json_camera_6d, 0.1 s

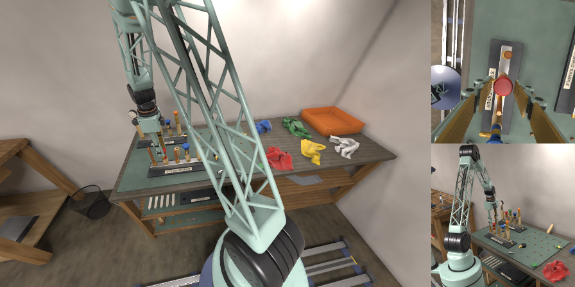R -315 33 838, 0 75 66, -16 -65 74, 53. Base. Head -45 41. Camera 766, 0 -75 -66
{"arm": {"position": [-0.315, 0.033, 0.838], "rotation": [-0.987, 0.109, -0.119, -0.162, -0.654, 0.739], "gripper": 0.053}, "base": [0.000, 0.000, 0.000], "head": [-0.792, 0.723]}

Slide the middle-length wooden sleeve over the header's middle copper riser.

{"arm": {"position": [-0.315, 0.029, 0.834], "rotation": [-0.987, 0.111, -0.118, -0.162, -0.654, 0.739], "gripper": 0.053}, "base": [0.000, 0.000, 0.000], "head": [-0.791, 0.723]}
